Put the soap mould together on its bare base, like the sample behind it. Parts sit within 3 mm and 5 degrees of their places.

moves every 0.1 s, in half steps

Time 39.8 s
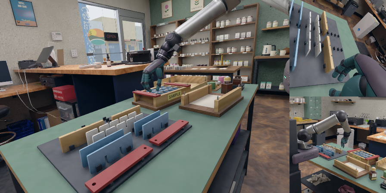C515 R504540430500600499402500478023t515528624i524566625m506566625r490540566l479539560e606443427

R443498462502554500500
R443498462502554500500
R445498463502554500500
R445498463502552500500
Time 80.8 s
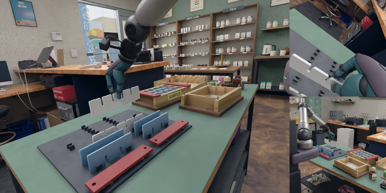C515 R473533391499600500426500568000t515540625i524555626m507555625r490540558l480538556e554430332

R625486580500504500500
R629494581
R629498581
R631498583500502498500
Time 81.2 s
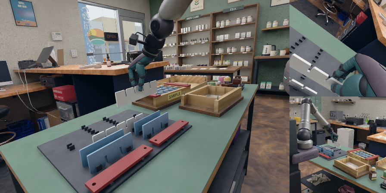C515 R492532404499600500427500569000t515540625i524555626m507555625r490540558l480538556e562418345

R631498583
R629498583
R629498581500502500500
R629498581
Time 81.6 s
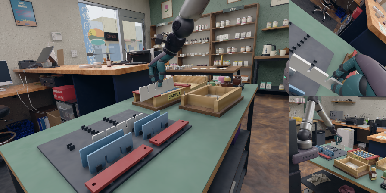C515 R513532417500600500428500569000t515540625i524555626m507555625r490540558l480538556e575411363

R629496583500504500500
R627496582
R627496582
R625498580500502502500
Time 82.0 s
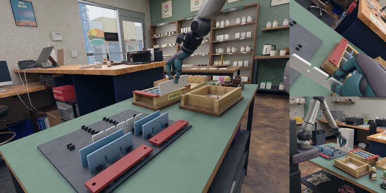C515 R533532430501600500429500570000t515540625i524555626m507555625r490540558l480538556e591407379

R625498580
R627498582500504502500
R629498583
R631498583
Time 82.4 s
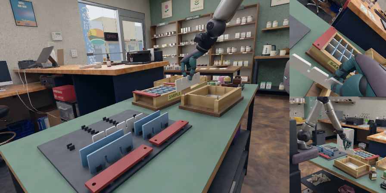C515 R552532442500600500430500571000t515540625i524555626m507555625r490540558l480538556e611408391

R631498583500504500500
R629504581
R624512578
R600532564
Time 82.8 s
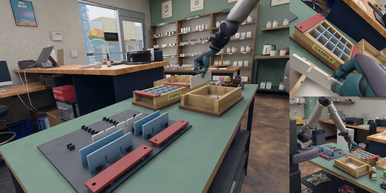C515 R572532455500600500431500572000t515540625i524555626m507555625r490540558l480538556e632412397

R570552543
R538550523
hold
hold
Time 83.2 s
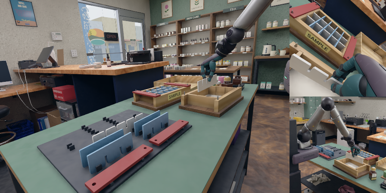C515 R581540461500600499431500572000t515540625i524555626m507555625r490540558l480538556e640419404

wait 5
R501500496
hold
hold
hold
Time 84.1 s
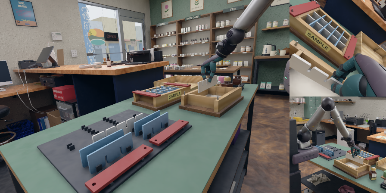C515 R581540461500600500431500572000t515540625i524555626m507555625r490540558l480538556e640419404

R499502496506504501500
R499506496510504502500
R499510496
R501512496506502501500
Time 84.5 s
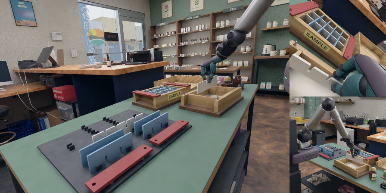C515 R581541461499600503432497573000t515540625i524555626m507555625r490540558l480538556e639419404

R501512496
R501510496
R499508496
R497506495
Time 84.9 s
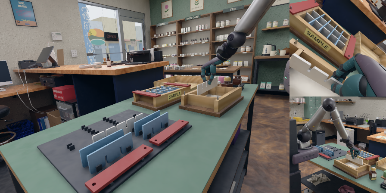C515 R581543460499600504433496574000t515540625i524555626m507555625r490540558l480538556e638420406

R497506497500500502500
R498506498
R502510500497500505500
R504514501495500505500
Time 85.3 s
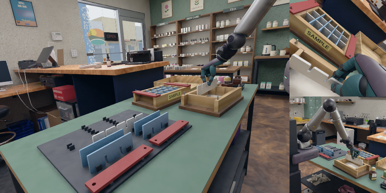C515 R580545460497600503433496574000t515540625i524555626m507555625r490540558l480538556e639421407

R504512501495500505500
hold
hold
hold
hold
